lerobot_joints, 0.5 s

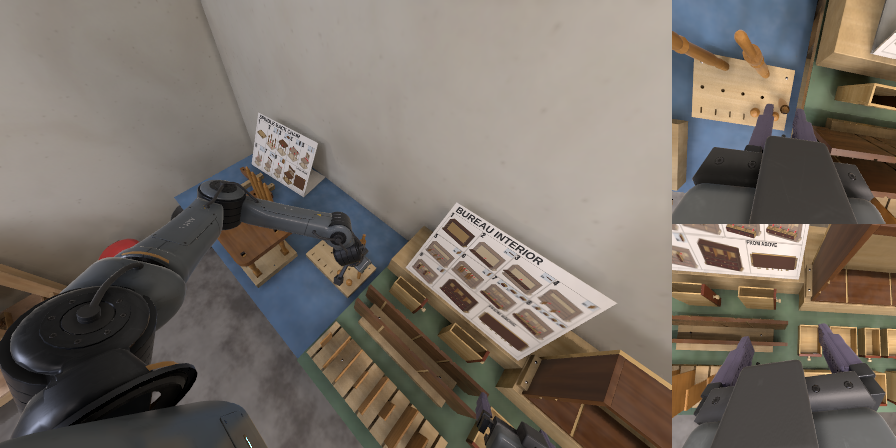R joints -18 1 3 140 -14 -86 -2, 410 -249 387, 60 -3 -80, 19 -97 18, 94. L joints 54 47 -83 95 -50 -40 122, 512 238 215, 37 0 -93, 1 -100 0, 30. Torso joints 577. Base. Head 46 57. Camera 209 50 997, 38 39 -84, 72 -69 0
{"right_j1.pos": -18.0, "right_j2.pos": 1.2, "right_j3.pos": 2.5, "right_j4.pos": 140.4, "right_j5.pos": -13.7, "right_j6.pos": -85.6, "right_j7.pos": -1.7, "right_grip.pos": 100, "left_j1.pos": 53.6, "left_j2.pos": 46.5, "left_j3.pos": -83.3, "left_j4.pos": 95.3, "left_j5.pos": -50.4, "left_j6.pos": -39.5, "left_j7.pos": 121.9, "left_grip.pos": 32, "t1.pos": 577.0, "forward.pos": 0.0, "left.pos": 0.0, "turn_left.pos": 0.0, "pan.pos": 46.1, "tilt.pos": 57.0}

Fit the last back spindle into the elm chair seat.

{"right_j1.pos": -18.0, "right_j2.pos": 0.9, "right_j3.pos": 2.6, "right_j4.pos": 140.5, "right_j5.pos": -13.7, "right_j6.pos": -85.7, "right_j7.pos": -2.0, "right_grip.pos": 100, "left_j1.pos": 52.5, "left_j2.pos": 44.1, "left_j3.pos": -84.8, "left_j4.pos": 89.6, "left_j5.pos": -45.2, "left_j6.pos": -38.1, "left_j7.pos": 117.5, "left_grip.pos": 32, "t1.pos": 576.3, "forward.pos": 0.0, "left.pos": 0.2, "turn_left.pos": 0.0, "pan.pos": 46.2, "tilt.pos": 57.0}
